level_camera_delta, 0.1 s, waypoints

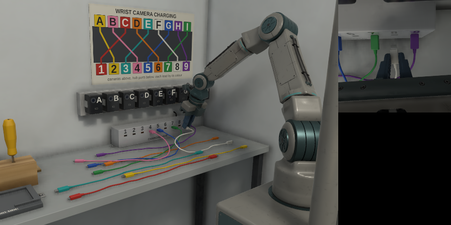R 83 340 1305, -26 91 32, 75 -1 66, 15. Camera 401, 0 21 98, 100 -2 0

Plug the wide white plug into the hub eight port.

R496501505500505500485
